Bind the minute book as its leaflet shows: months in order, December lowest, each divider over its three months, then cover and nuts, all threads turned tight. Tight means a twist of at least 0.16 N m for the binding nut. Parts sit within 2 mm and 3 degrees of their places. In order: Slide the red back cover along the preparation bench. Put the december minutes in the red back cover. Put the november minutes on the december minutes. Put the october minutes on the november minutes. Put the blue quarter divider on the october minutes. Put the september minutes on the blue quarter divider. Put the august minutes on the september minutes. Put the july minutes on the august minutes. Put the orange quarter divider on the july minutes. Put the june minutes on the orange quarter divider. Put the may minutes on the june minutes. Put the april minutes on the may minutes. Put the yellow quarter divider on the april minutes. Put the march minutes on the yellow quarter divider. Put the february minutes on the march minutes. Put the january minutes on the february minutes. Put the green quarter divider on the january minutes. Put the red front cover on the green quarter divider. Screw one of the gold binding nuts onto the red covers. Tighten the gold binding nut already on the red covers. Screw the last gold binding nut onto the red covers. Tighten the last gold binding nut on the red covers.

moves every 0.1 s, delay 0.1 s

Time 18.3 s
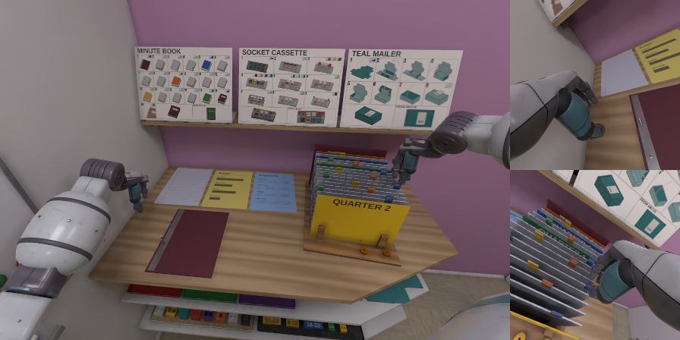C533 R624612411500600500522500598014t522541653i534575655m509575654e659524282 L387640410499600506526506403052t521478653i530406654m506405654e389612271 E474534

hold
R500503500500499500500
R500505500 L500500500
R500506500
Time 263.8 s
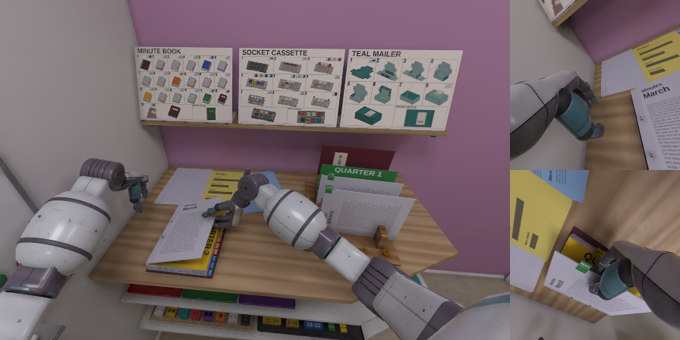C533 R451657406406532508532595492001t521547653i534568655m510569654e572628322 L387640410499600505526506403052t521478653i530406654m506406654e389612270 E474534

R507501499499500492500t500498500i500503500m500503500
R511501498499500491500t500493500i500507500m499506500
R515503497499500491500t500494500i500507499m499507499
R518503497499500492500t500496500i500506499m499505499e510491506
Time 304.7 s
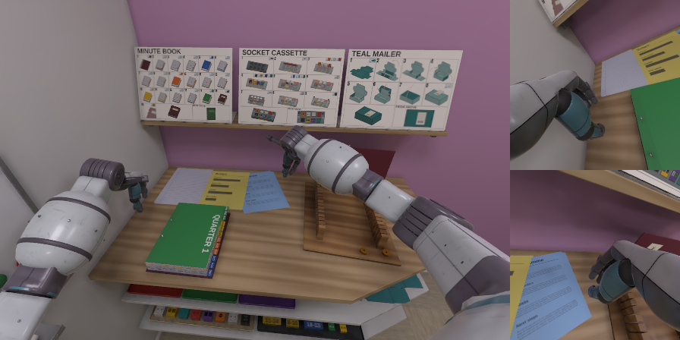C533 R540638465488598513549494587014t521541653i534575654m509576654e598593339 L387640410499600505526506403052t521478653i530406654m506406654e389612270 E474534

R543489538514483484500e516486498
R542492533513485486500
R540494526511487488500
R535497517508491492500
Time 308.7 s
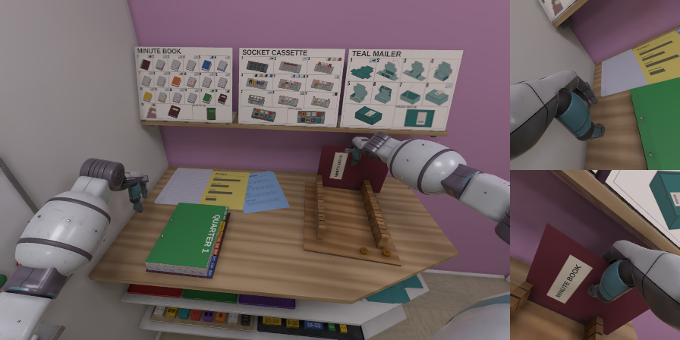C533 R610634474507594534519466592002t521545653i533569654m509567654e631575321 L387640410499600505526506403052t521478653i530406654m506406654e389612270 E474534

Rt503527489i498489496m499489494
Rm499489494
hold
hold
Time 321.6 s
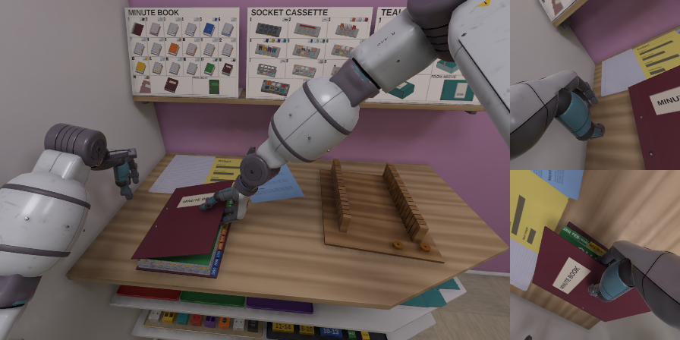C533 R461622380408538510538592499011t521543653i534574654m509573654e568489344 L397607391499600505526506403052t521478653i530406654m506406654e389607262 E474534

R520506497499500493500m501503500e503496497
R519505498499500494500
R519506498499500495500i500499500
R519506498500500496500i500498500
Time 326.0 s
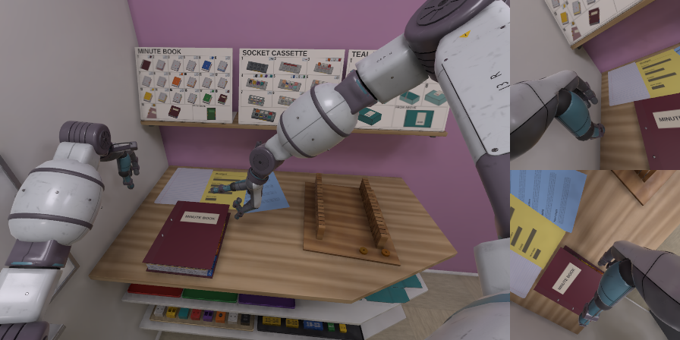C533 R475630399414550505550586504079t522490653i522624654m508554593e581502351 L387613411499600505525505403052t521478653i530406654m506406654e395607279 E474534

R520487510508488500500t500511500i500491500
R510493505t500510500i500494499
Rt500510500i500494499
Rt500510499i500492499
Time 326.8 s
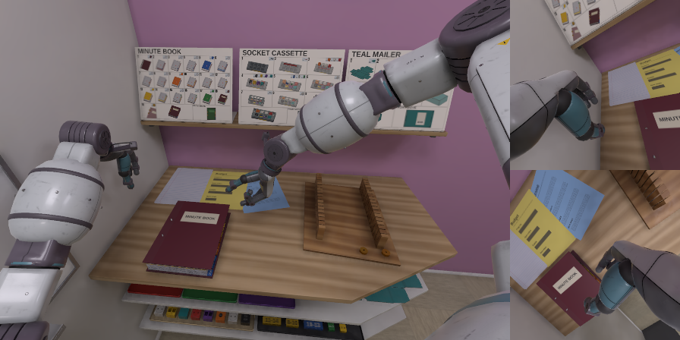C533 R481626402414550497549585518039t523518646i523599648m508554593e588504349 L387613411499600505525505403052t521478653i530406654m506406654e394607279 E474534

Rt501507490i502491490
R500500500t500508494i500497495
Rt500504497i500497499
Rt500501499i500497500
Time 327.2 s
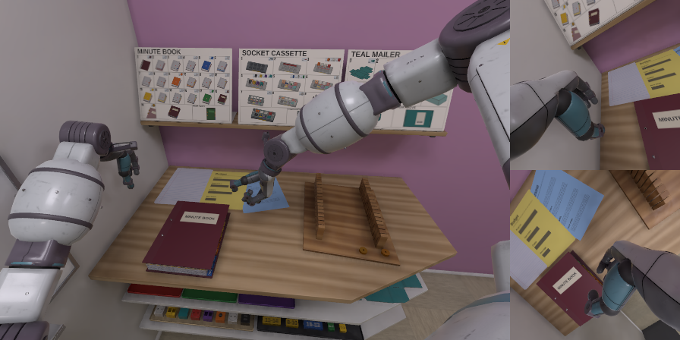C533 R481626402414550497549585518024t524528633i525590635m508554593e588504349 L387613411499600505525505403052t521478653i530406654m506406654e394607279 E474534

hold
Rt500502500
R501499500t500503500i500498499m500500499
R502498501501499500500t500501500i500499500m501500500
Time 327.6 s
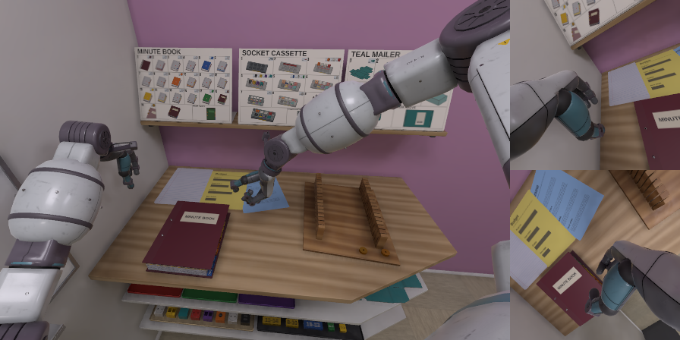C533 R481626402414550497549585518021t524529633i525587635m508554593e588504349 L387613411499600505525505403052t521478653i530406654m506406654e394607279 E474534

R504497502502497500500i500498500
R507496503502496500500t500501500i500501500
R510495503503495500500t500501500i500501500
R513494504504494500500m499500500
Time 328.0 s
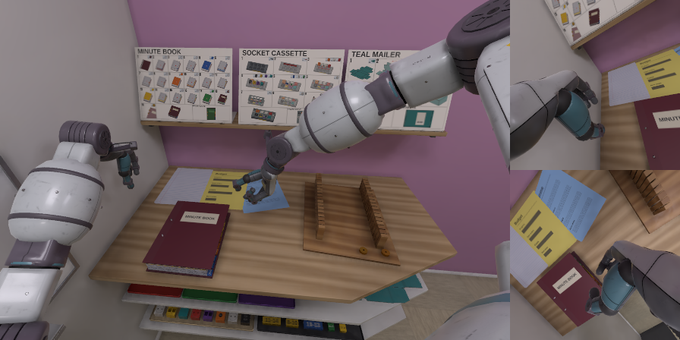C533 R484625403414551494548584524020t524530633i525586635m509554593e592505347 L387613411499600505525505403052t521478653i530406654m506406654e394607279 E474534

R515493505505492500500
R517491506506491500500e519503492
R520491505507490500500
R522490505507489499500
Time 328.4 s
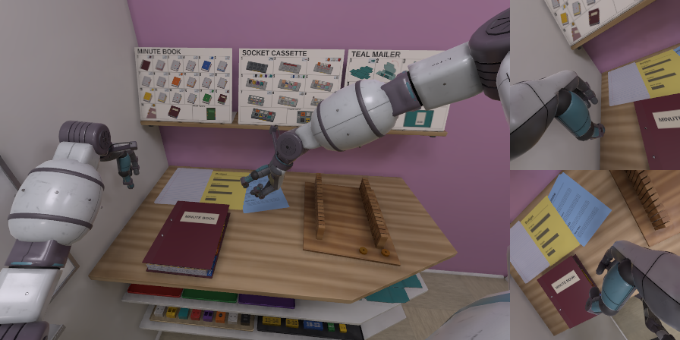C533 R491621405415552488544582537020t524530633i525587635m508554593e601506344 L387613411499600505525505403052t521478653i530406654m506406654e394607279 E474534

R525491505508488499500
R527490505509487499500
R530491504509486499500
R532491503509485498500
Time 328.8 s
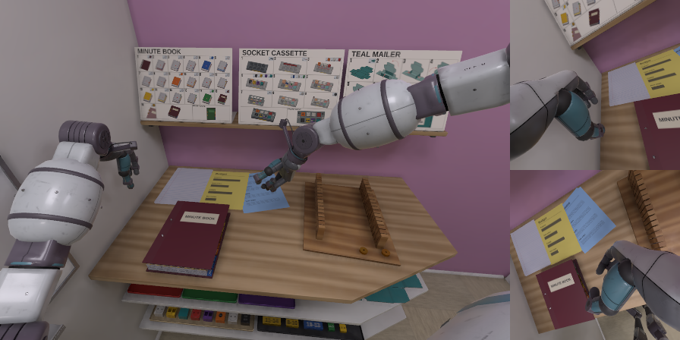C533 R505617406420556477536574557020t524530633i525587635m508554593e613510338 L387613411499600505525505403052t521478653i530406654m506406654e394607279 E474534

R533492502510485498500
R535493501511484498500
R537495500511483498500
R539496499511483498500
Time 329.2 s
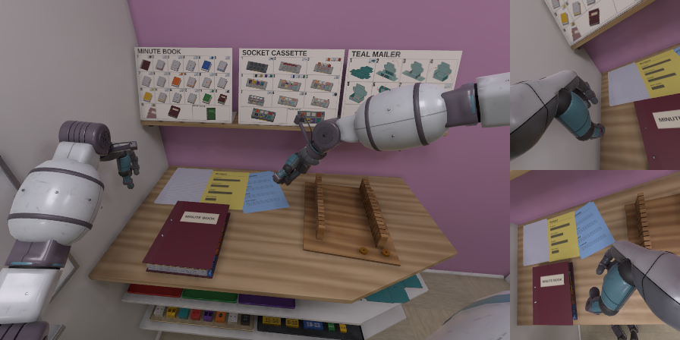C533 R518615406428562470524564573020t524530633i525587635m508554593e627517329 L387613411499600505525505403052t521478653i530406654m506406654e394607279 E474534

R540498497511482497500
R540499496512482497500
R541502495512482497500
R541504493512481496500
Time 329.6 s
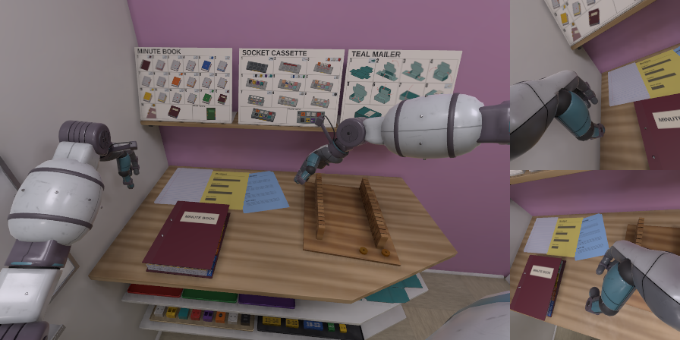C533 R536615404440571464506550587020t524530633i525587635m508554593e639528318 L387613411499600505525505403052t521478653i530406654m506406654e394607279 E474534

R541506492513481496500
R540508491513481496500
R540510490512481496500
R538511489512481496500
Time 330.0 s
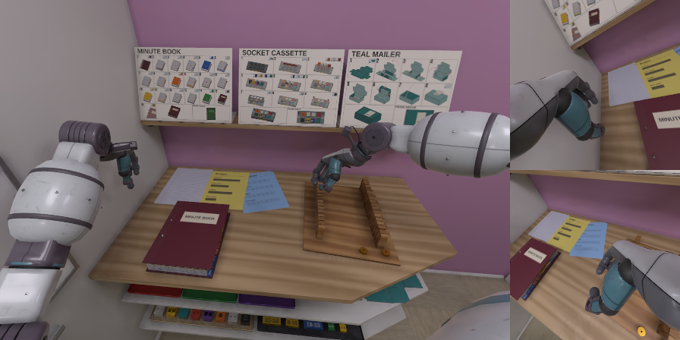C533 R556619400456582463480531593020t524530633i525587635m508554593e649542305 L387613411499600505525506403052t521478653i530406654m506406654e394607279 E474534

R536514489512481496500
R535516488511482496500
R533517488511482495500
R530518488511482495500
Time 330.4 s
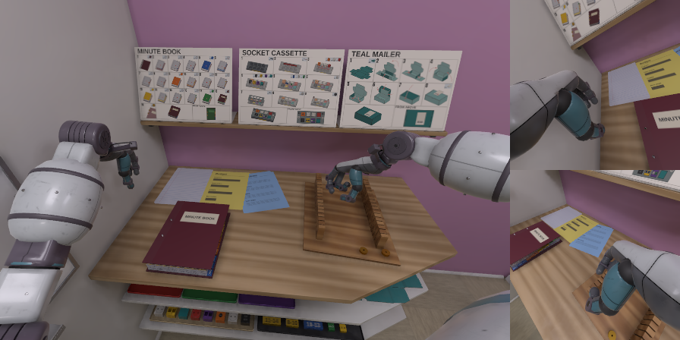C533 R569625396469590468460518590020t524530633i525587635m508554593e655557293 L387613411499600505525505403052t521478653i530406654m506406654e394607279 E474534

R528519487511483496500e505534474
R526520487511483496500e503538473
R523520487511484497500e500537476
R520521488510485496500e498534479
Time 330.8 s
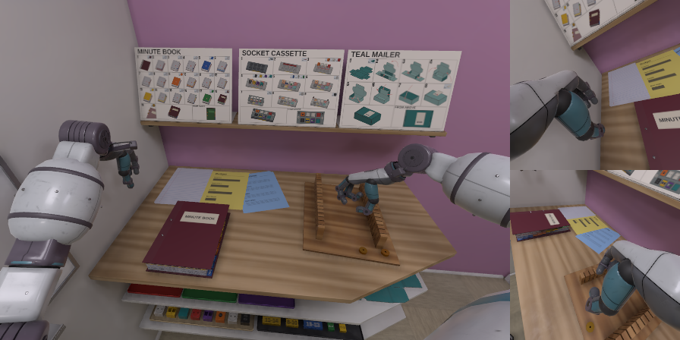C533 R581634391481596477439507579020t524530633i525587635m508554593e656572282 L387613411499600505525505403052t521478653i530406654m506406654e394607279 E474534

R517519489509485497500e497530481
R515519490509486497500e496528482
R513519490508487497500e495527483
R511518490508488497500e494526484
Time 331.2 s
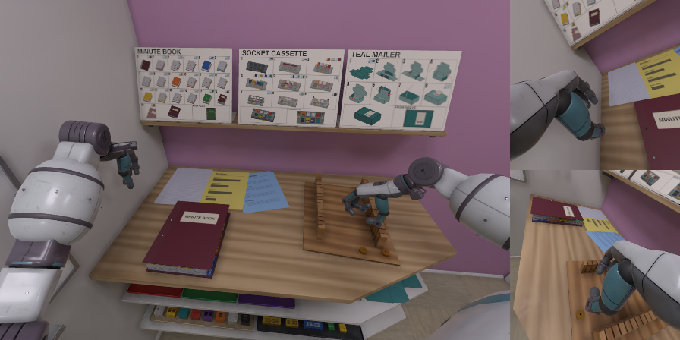C533 R588642387489599488424500565020t524530633i525587635m508554593e654585274 L387613411499600505525505403052t521478653i530406654m506406654e394607279 E474534

R509516491507489498500e493525486
R507515492506490498500e493522488
R506515493506491498500e493520489
R504512495506493498500e494517489
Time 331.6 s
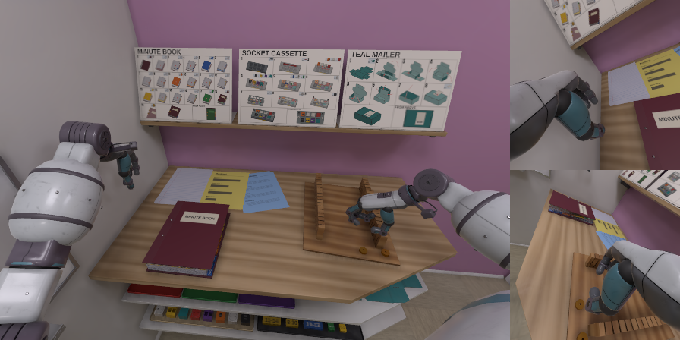C533 R591649384493600497415496553020t524530633i525587635m508554593e651595268 L387613411499600505525505403052t521478653i530406654m506406654e394607279 E474534

R504511495504494499500e495513492
R503509495503494499500e495512493
R502506497503495499500e496509495
R501505498502497499500e497506497
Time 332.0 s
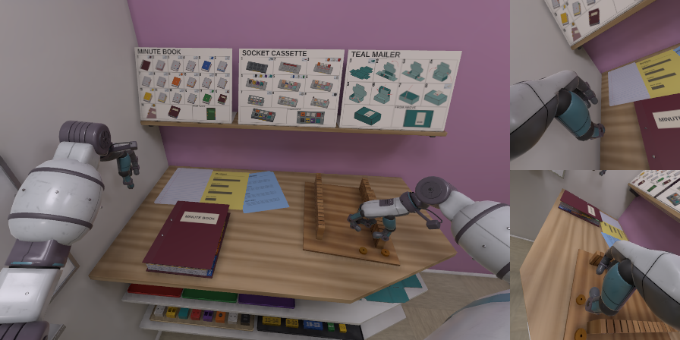C533 R593653382494600502411494545020t524530633i525587635m508554593e649600265 L387613411499600505525506403052t521478653i530406654m506406654e394607279 E474534

Re498504498
R500501499
R500500500500500500500
hold
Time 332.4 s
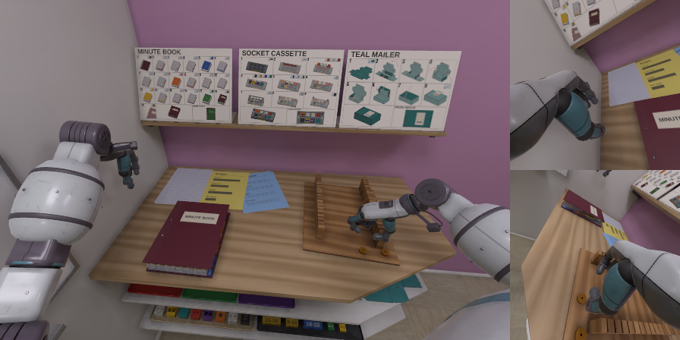C533 R593654382494600503411494544020t524530633i525587635m508554593e649602265 L387613411499600505525505403052t521478653i530406654m506406654e394607279 E474534

R500500500
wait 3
R499500500
hold
hold
R503511501
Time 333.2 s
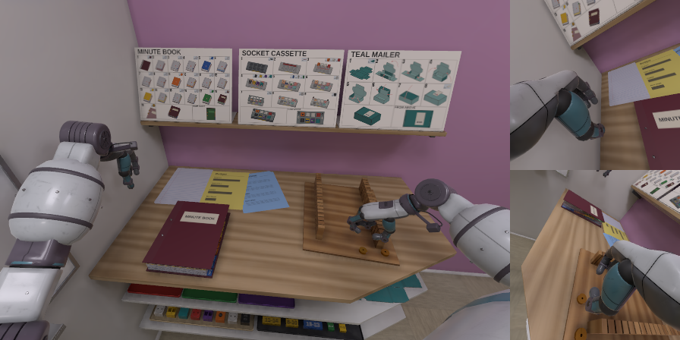C533 R592654382494600503411494544020t524530633i525587635m508554593e649602265 L387613411499600505525505403052t521478653i530406654m506406654e394607279 E474534

R506523502
R508532502
R508533503
R507532503
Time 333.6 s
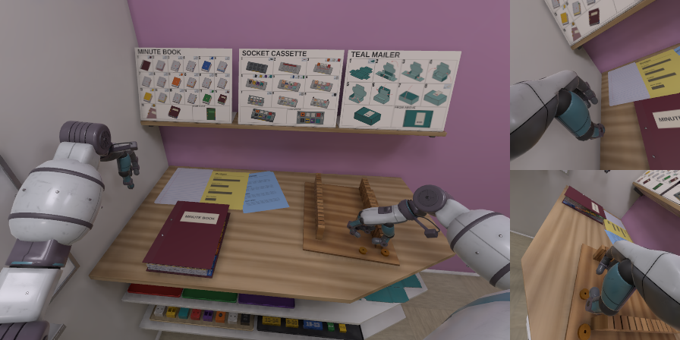C533 R595664382494600502410494544020t524530633i525587635m508554593e646606265 L387613411499600505525505403052t521478653i530406654m506406654e394607279 E474534

R506527502
R504516501501499499500
hold
hold
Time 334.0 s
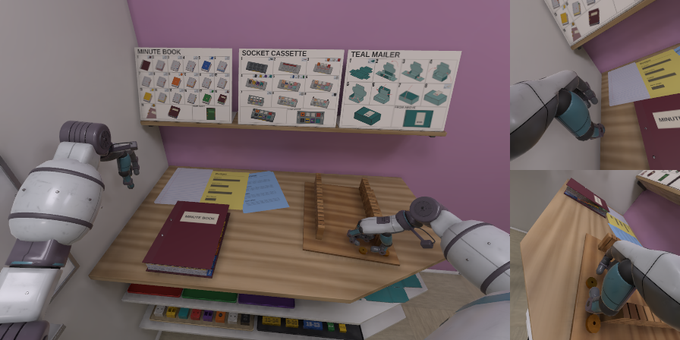C533 R597673383495600503410494543020t524530633i525587635m508554593e644608265 L387613411499600505525505403052t521478653i530406654m506406654e394607279 E474534

hold
R500505500
R499510500
R498512499
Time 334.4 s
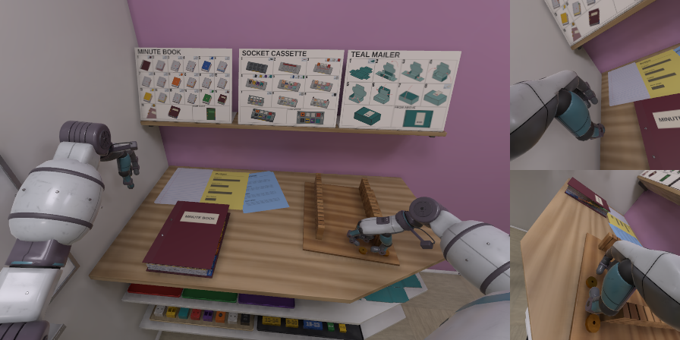C533 R597674383495600503410494543020t524530633i525587635m508554593e644609265 L387613411499600505525506403052t521478653i530406654m506406654e394607279 E474534

R497510499
R498507499
hold
hold
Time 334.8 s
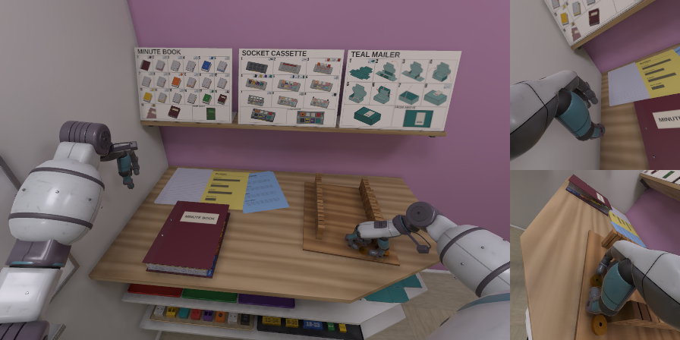C533 R596678383495600503410494543020t524530633i525587635m508554593e643610265 L387613411499600505525505403052t521478653i530406654m506406654e394607279 E474534

hold
Rt500503500i500497500
Rt500504500i500495500
hold
Rt500503500i500495500
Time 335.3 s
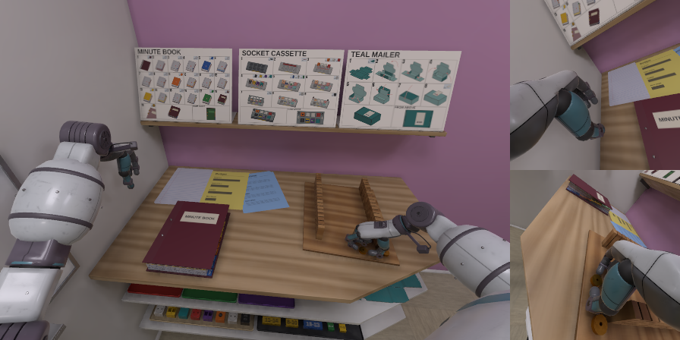C533 R596678383495600503410494543016t524532633i526583635m508554593e643610265 L387613411499600505525505403052t521478653i530406654m506406654e394607279 E474534

Ri500495500
Rt500502500
Rt500503500i501495500
Rt500499500i500499500
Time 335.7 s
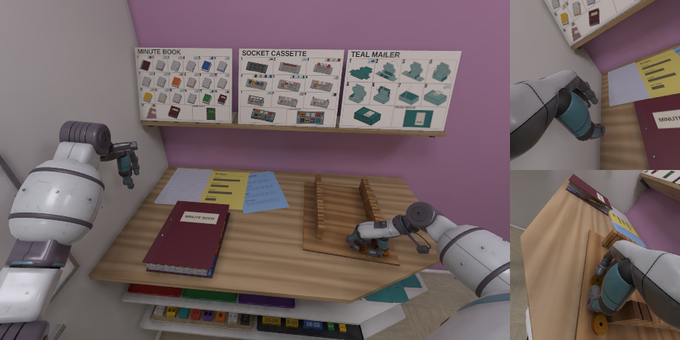C533 R596678383495600503410494543011t524535633i526579635m508554593e643610265 L387613411499600505525505403052t521478653i530406654m506406654e394607279 E474534

R500501500t500501500i500498499m500500499
Rt501503499i501496498m501499496
Rt501505498i501495497
R500502500m500500496
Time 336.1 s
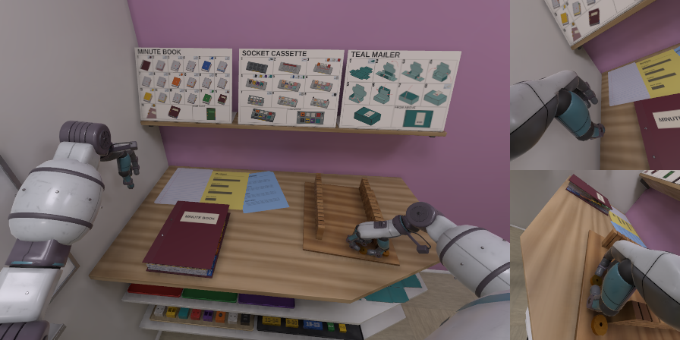C533 R596678383495600503410494543010t524535633i526578635m509553590e643610265 L387613411499600505525505403052t521478653i530406654m506406654e394607279 E474534

Rt501506498i501494498m500500496
R500501500m500500496
Rt500505499m500500496
Rm500500496
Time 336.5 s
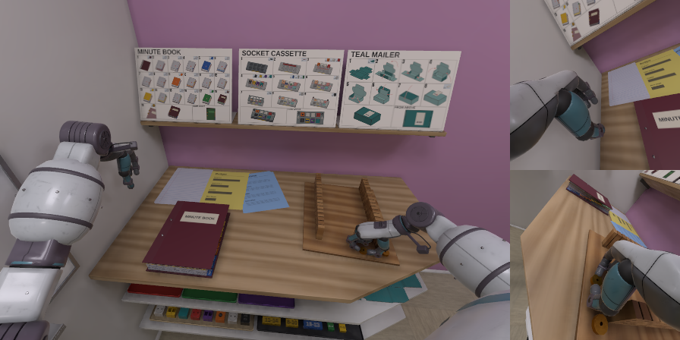C533 R596678383495600503410494543009t524536632i527578635m509553585e643610265 L387613411499600505525505403052t521478653i530406654m506406654e394607279 E474534

hold
Rm500500496
hold
hold
